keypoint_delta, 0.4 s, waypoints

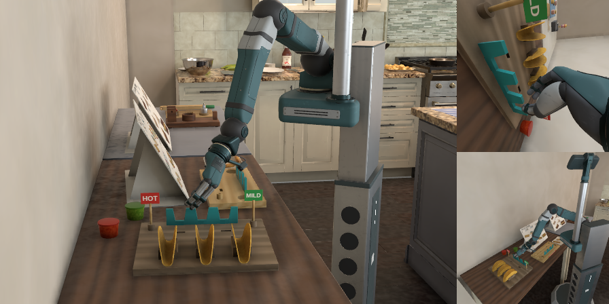R -99 513 1480, -65 76 -5, 8 0 -100, 23, tips 15 28 124, 21 66 126, 4 66 125. Base. Camera 597, 0 25 97, 100 1 0

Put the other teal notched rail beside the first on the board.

R499527500501501499501501499t500500500m500500500
